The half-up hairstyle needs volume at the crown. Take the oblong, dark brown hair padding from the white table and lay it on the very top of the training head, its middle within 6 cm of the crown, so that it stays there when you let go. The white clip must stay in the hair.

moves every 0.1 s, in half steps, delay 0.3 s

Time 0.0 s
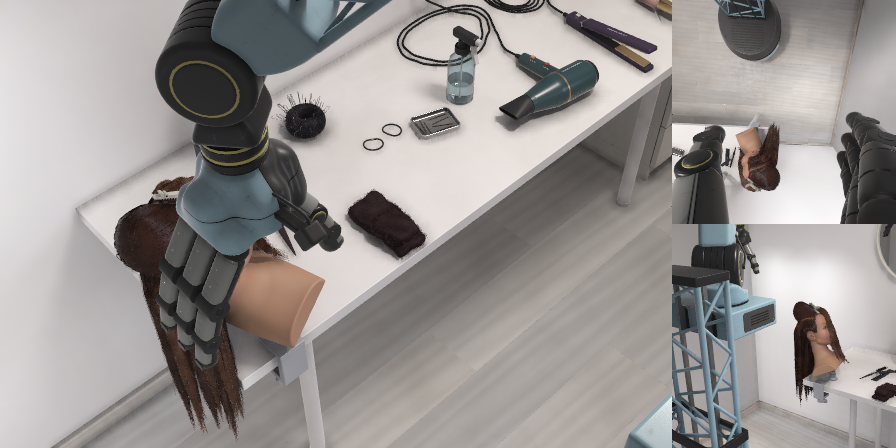C547 R468674391500600500424500435152t500408676i530590678m500590678r470590678e560536374

hold
R504510512t500503500i500497500m500497500r500497500
R508526532501500502500t500505500i500495500m500495500r500495500
R512542554
R518554570504500503500t500504500i500496500m500496500r500496500
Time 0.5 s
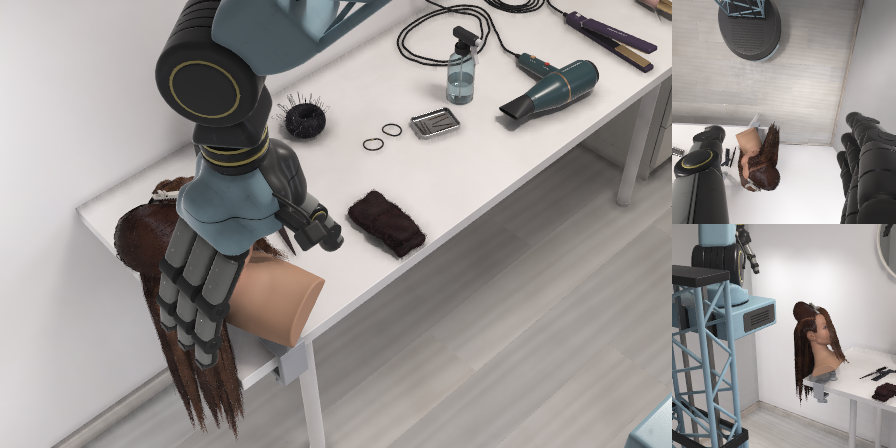C547 R468674391500600500424500435152t500408676i530590678m500590678r470590678e560536374

R522562577504500503500t500503500i500496500m500496500r500496500
R522564581505500504500t500503500i500496500m500496500r500496500
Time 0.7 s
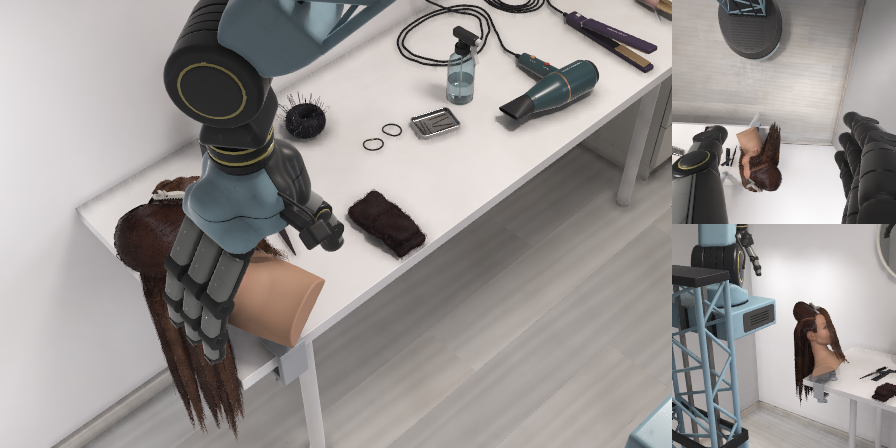C547 R469677396499600501424500435151t500412676i530586678m500586678r470586678e559537375

R522566586505500504500i500501500m500501500r500501500
R523566589505500504500t500507502i500497501m500497501r500497501
